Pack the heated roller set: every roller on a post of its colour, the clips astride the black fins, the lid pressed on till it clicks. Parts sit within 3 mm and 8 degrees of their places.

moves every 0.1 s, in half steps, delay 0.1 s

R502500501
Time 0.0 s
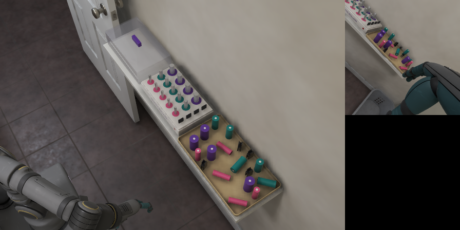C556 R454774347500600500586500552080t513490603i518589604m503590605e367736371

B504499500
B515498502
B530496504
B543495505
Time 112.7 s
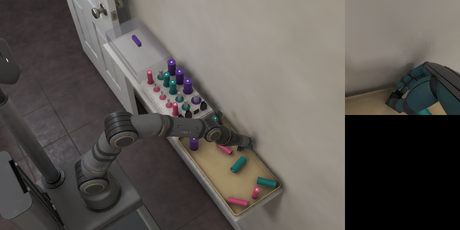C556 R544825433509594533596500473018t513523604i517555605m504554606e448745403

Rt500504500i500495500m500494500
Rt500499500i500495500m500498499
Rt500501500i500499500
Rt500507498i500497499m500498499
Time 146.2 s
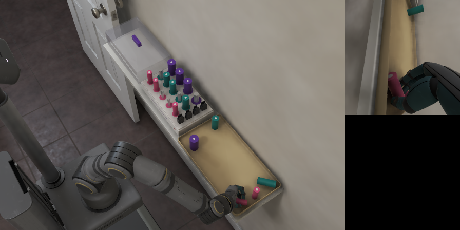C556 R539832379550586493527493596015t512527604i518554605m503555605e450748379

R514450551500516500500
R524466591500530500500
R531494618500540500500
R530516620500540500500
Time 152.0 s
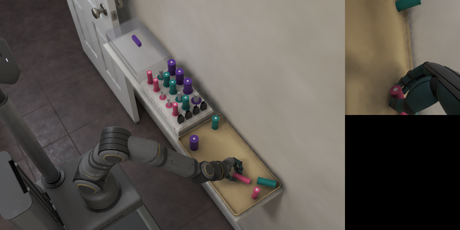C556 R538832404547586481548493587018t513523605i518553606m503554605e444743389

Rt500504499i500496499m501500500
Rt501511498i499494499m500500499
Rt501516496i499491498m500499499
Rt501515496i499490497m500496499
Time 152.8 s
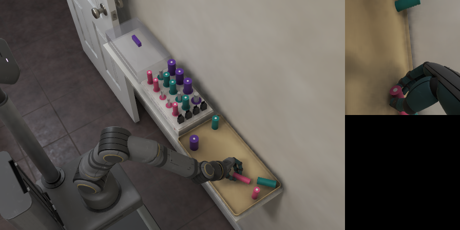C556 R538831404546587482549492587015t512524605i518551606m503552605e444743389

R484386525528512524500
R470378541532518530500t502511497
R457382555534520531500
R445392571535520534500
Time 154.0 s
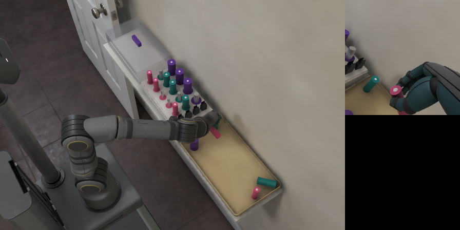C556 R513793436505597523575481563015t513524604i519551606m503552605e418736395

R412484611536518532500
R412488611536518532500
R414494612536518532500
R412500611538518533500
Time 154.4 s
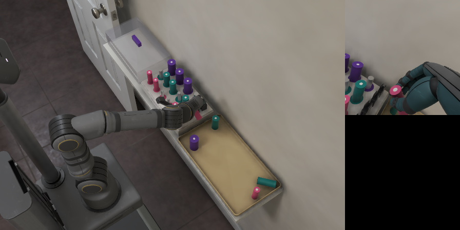C556 R499790453492591542584484552015t513524604i519551606m504552605e410736395

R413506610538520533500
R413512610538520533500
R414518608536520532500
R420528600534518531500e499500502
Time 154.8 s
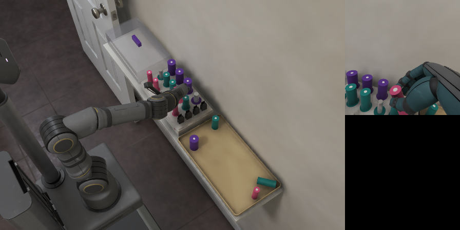C556 R485790471482578560591490540015t513524604i519551606m504552605e405737394

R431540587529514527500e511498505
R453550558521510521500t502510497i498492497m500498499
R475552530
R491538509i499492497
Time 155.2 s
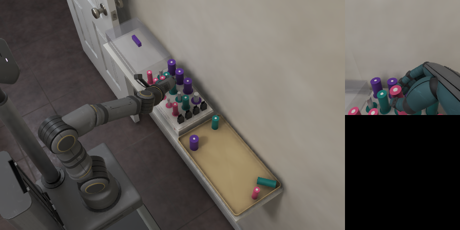C556 R474793485477566572595497532015t513524604i519551606m504552605e406736394

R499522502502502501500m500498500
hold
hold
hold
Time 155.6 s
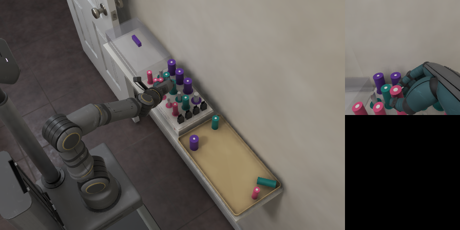C556 R472799487477562575595499530015t513524604i518552606m503552605e408736395

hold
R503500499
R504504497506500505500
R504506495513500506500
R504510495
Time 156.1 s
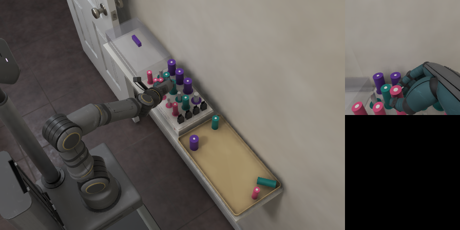C556 R472799487477562575595499530015t513524604i518552606m503552605e408736395

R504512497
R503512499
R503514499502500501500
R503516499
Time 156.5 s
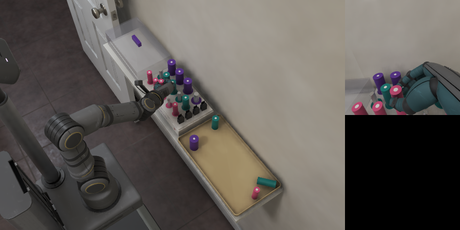C556 R472801487475558578595500530015t513524604i518552606m503552605e410736396

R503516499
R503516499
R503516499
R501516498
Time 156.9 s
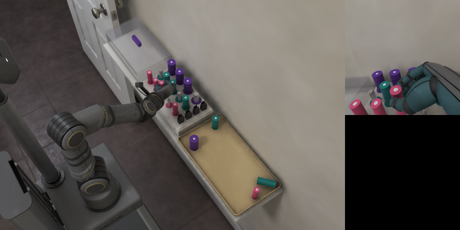C556 R473803487475557578595500530015t513524604i518552606m503552605e411736397

R500516500
R500516500
R502516501
R503516499
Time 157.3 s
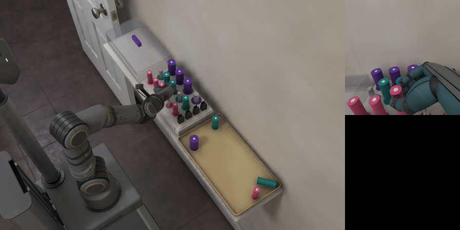C556 R472806487475557578595500530015t513524604i518552606m503552605e413736397

R503516499
R503516499
R500516500
R500516500
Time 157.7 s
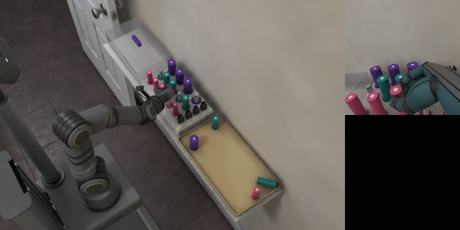C556 R473808487475557578595500530015t513524604i518552606m503552605e415736398

R500516500
R503512499
R503508499
hold
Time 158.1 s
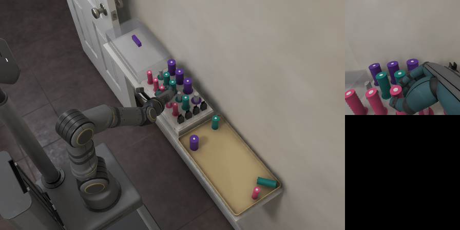C556 R472811487475557578595500530015t513524604i518552606m503552605e417736399

hold
hold
Rt501508498i499494498
R500498500t500503500i500498500m500499500
R500496500t500499500i500501500m500501500
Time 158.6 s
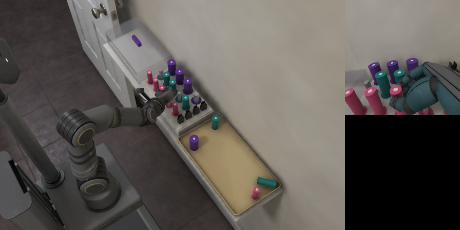C556 R473811487475557578595500530016t513524604i518552606m503552605e418736399

R498490499t500499500i500501500
R501466498t500498500i500502500m500502500
R506442492t500498500i500502500m500503500
R530440463t500495500i500506500m500506500
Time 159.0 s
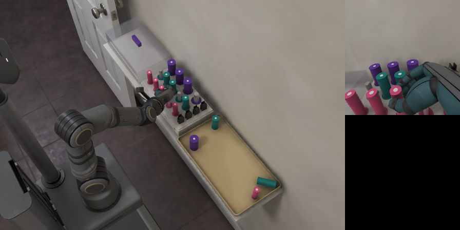C556 R472809487475557578595500530020t513521605i518554606m503554605e416736398

R556456427t500493500i500510499m500509500
R579476398t500495500
R590490383
R593498378i500501500m500502500
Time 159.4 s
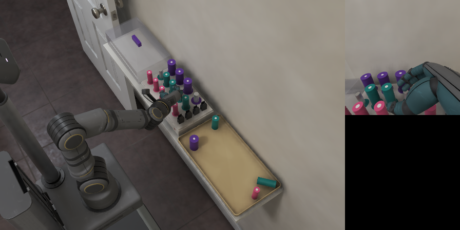C556 R480802477475557578595500530034t513516605i518563605m503562605e411736396

R594502379498500499500
R594504379488500497500
R594504379478500494500
R594504380468500492500
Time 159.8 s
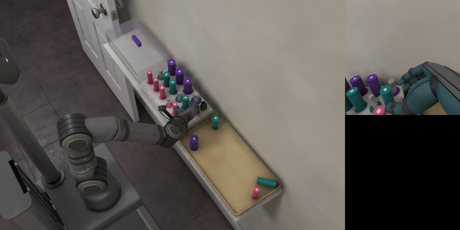C556 R495802458476559577595500530035t513515605i518563605m503563605e417736395

R594504380461500488500
R594504380458500487500
R593504382456500486500
R593506382456502486500
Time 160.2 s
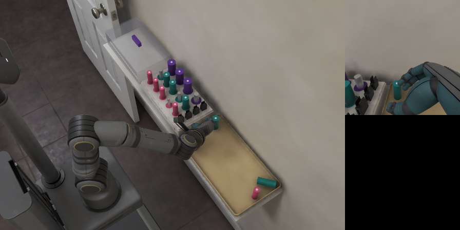C556 R509803440479574564595500531035t513515605i518563605m503563605e424736394

R593508382456502486500
R593510382458502487500
R592510384458500487500
R592512384456500486500
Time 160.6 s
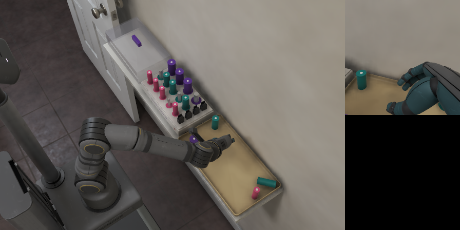C556 R522805424485586548595500530035t513515605i518563605m503563605e432738393

R592514384456500486500
R592518384456500486500
R591522386458502487500
R588526393458502487500
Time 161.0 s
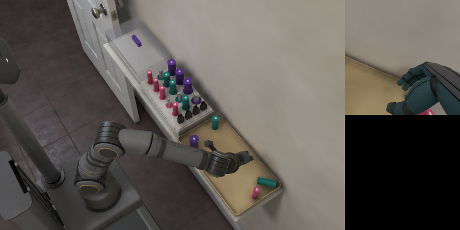C556 R538807403492597524595500530035t513515605i518563605m503563605e442742392

R579528402461502488500
R562532423468500489500
R546532444475500493500
R527524466485500495500
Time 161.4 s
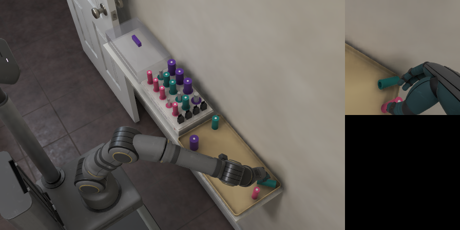C556 R549811389497600507595500530035t513515605i518563605m503563605e451747390

hold
hold
hold
hold
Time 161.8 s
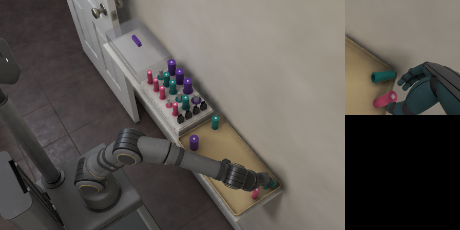C556 R552814385500600500595500530035t513515605i518563605m503563605e454749390

hold
R501518503t500506500i500495500m500495500
R501536503
R501548503t500506500i500495500m500495500
R501546503t500505500i500495500m500495500
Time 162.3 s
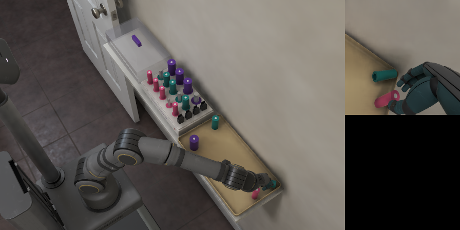C556 R553817385500600500595500530027t513520605i518559605m503559605e455749390

R501532503499500497500t500505500i500495500m500495500
Ri500495500m500495500
Rt499504500i500495500m500495500
Rt499501500i500495500m500495500
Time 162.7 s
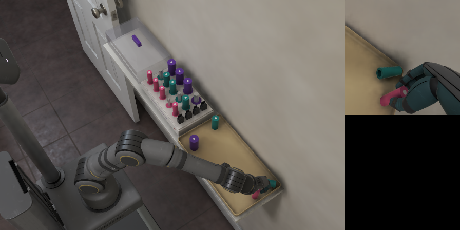C556 R553822385501600500596499530017t513524605i518554605m503554605e456750389

Ri499499500m500499500
Rt501507498i499497499m500499499
Rt501514496i499495498m500498498
Rt502516495i500492497m500496498
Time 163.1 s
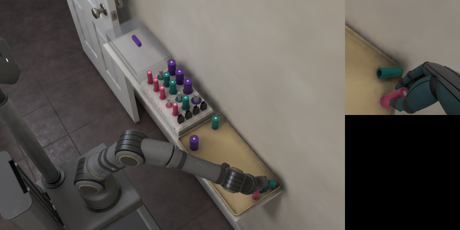C556 R553822385501600500596499530016t513524605i518552606m503553606e456750389

Rt501512496i500494497
Rt500509497i500494498
R500496500
R497470505499502502500t500509498
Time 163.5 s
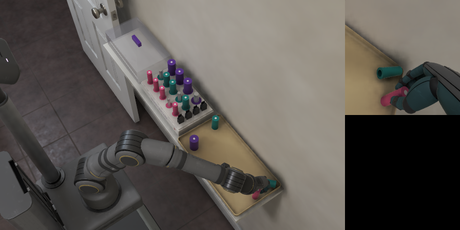C556 R553822385501600500596499530013t513527604i518551605m503553605e456750389

R495442515501504503500
R482418543501506503500
R470410570499508502500
R454416598500510500500
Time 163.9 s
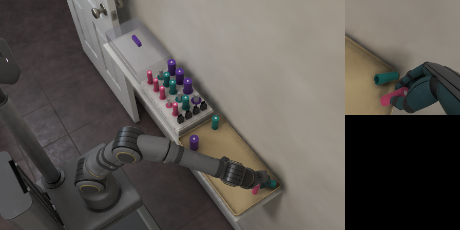C556 R552816387500600500596500528013t513526605i518551605m503553605e453749391

R446424616500512500500
R438438623500514500500
R433446628500514500500t500512496i499494498m501495498
R429454628500512500500t500513496i499493498m501494498
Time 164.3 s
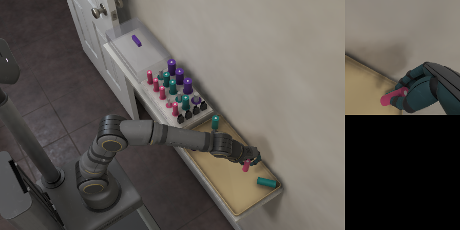C556 R543803405500600500598500522013t513526605i518551605m503553605e443742397

R425460626502512501500
R421466626502512501500t501513496
R417468625502514501500
R414472623500514500500
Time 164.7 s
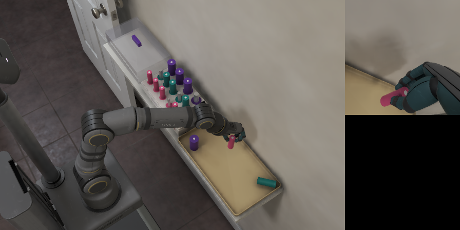C556 R531797425500600500599500515013t513527604i518551605m503553605e432738400

R409474619500514500500
R405478617500512500500
R403478613500512500500
R397482611500510500500
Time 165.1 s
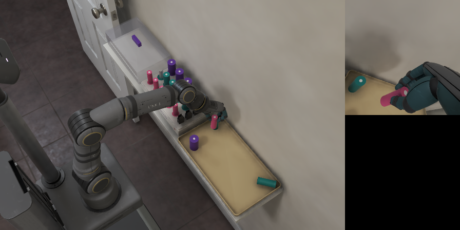C556 R519794441500600500600500509013t513527604i518551605m503553605e424737399

R394484609
R391486606
R390488603t500511497i500494498
R387492600t500512496i500493498
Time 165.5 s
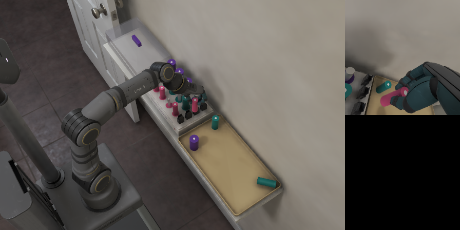C556 R501791460500600500600500505013t513527604i518551605m503553605e421736399

R387498595t500513496
R399516583t500512496
R418536566t500510497i499495498
R447552542m500495498
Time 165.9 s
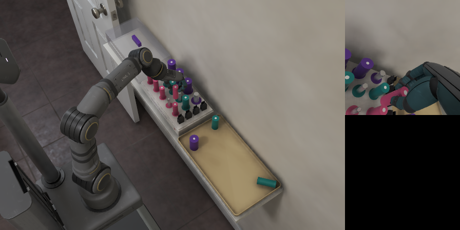C556 R484791474500600500600500505013t513527604i519550605m503553605e419736401

R473558520t500509497i499496498
R489542508
R497526501
hold
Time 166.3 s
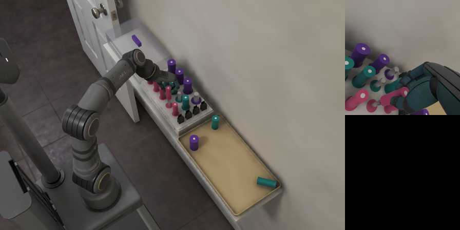C556 R478798478500600500600500505013t513526604i518551605m503553605e420737404

R503504499
hold
hold
hold
hold
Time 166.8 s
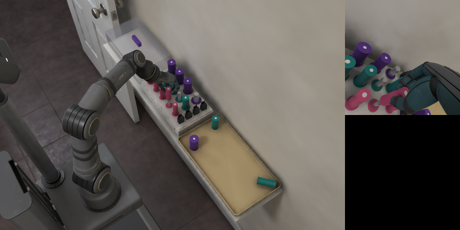C556 R478800478500600500600500505013t513526604i518551605m503553605e420737404

R500500500498502499500
R499502502492502498500
R498506504490500498500
R498510504
R499514502
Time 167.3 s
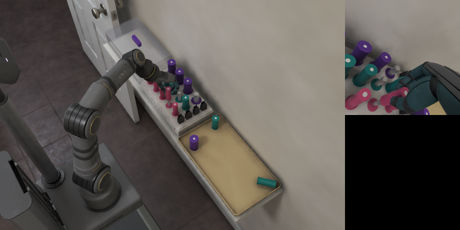C556 R478800478501600497600499504013t513526604i518551605m503553605e421737406

R500514500498500499500
R500516500
R500516500
R501516498
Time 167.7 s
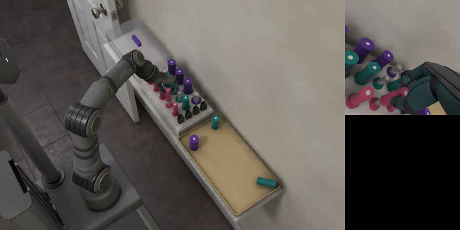C556 R478803479501600495600499505013t513526604i518551605m503553605e421737407

R503516499
R503516499
R503516499
R501516498
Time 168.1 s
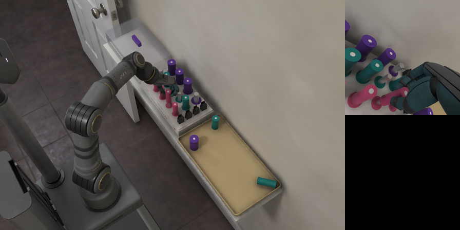C556 R478805479501600495600499505013t513526604i518551605m503553605e421738407

R501516498
R501516498
R502516501
R502514501
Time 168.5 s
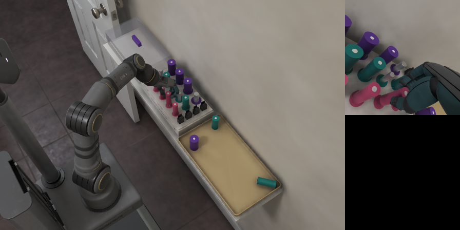C556 R478808479501600495600499505013t513526604i518551605m503553605e422738408

R503514499
R501514498
R501516498
R501516498
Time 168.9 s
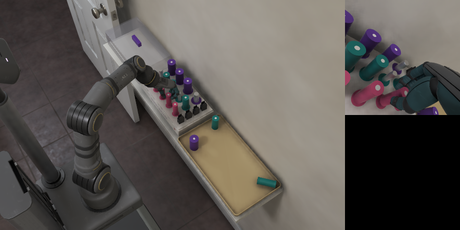C556 R478810479501600495600499505013t513526604i518551605m503553605e422738408

hold
R503506499
hold
hold
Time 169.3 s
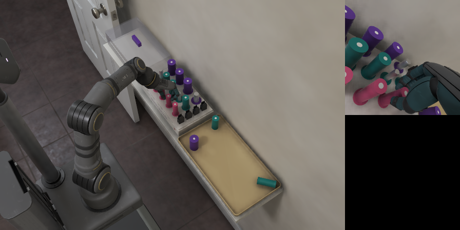C556 R478812479501600495600499505013t513526604i518551605m503553605e422738409

hold
hold
Rt500507498i500497499
R501498498t500503500i500499500m500498500
R500496500t500499500i500501500m500501500
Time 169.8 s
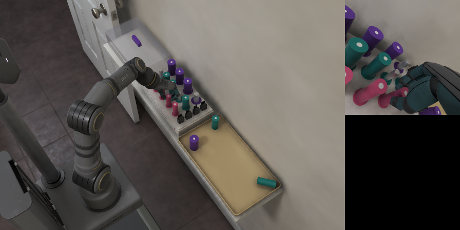C556 R478812479501600495600499505013t513526604i518551605m503553605e422738409

R500490500t500499500i500501500
R500466500t500499500i500502500m500502500
R504440497t500498500i500502500m500503500
R524424487502504501500t500495500i500505500m500505500
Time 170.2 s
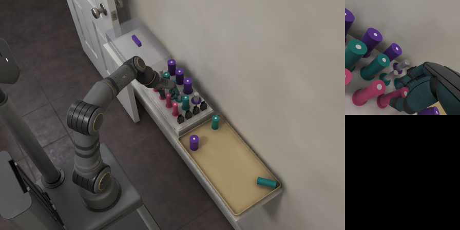C556 R478810479501600495600499505017t513524605i518553605m503555606e422738409

R549424475502508501500t500490500i500511500m500510500
R583450459502514501500t500490500i500511501m500510500
R609476447502518501500
R625504440504520502500i500504500
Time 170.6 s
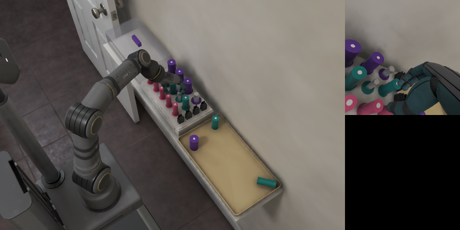C556 R483800476501600496600499501034t513516605i518562605m503564606e422737406

R632518436504520500500
R633530437504520500500t500499500
R628540439504520500500
R619550443503520499500
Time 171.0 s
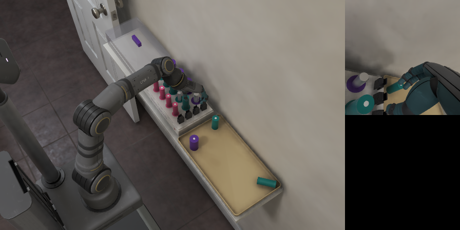C556 R502801467500600498600500491041t513513605i518566605m503567606e427739409

R603558449503518499500
R575560462503514499500
R549556475503512499500
R526540486
